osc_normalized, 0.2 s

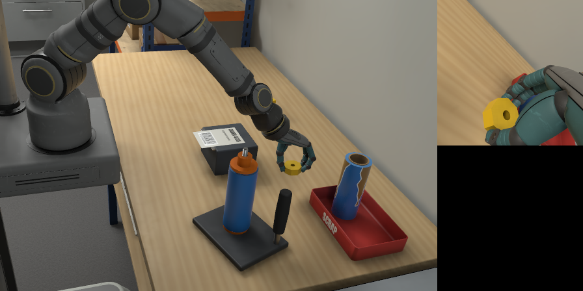R 569 -158 73, 6 -5 -100, 98 -17 7, 34, tips 13 15 104, 20 62 105, 6 61 105. Base. Camera 71 -968 707, 30 79 -54, 95 -30 8

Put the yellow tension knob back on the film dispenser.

[-0.071, -0.043, 0.156, -0.098, -0.117, 0.161, 0.52, 0.000, 0.000, 0.000, 0.000, 0.000, 0.000, 0.000, 0.000, 0.000, 0.000, 0.000, 0.000]
